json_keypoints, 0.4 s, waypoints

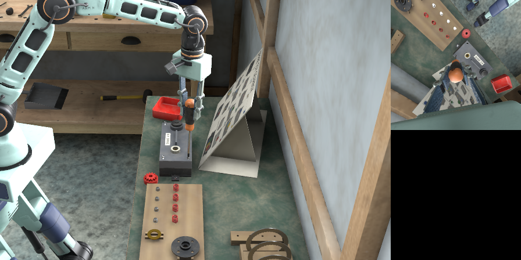R 524 220 243, -1 0 -100, -95 31 1, 32. Base. Camera 799 -1054 1051, -16 81 -56, 98 22 3
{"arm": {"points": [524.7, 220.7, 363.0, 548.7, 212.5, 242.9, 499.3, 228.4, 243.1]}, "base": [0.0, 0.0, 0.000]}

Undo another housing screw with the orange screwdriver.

{"arm": {"points": [524.6, 220.7, 357.0, 533.5, 217.4, 236.9, 514.4, 223.4, 237.0]}, "base": [0.3, 0.5, 0.000]}
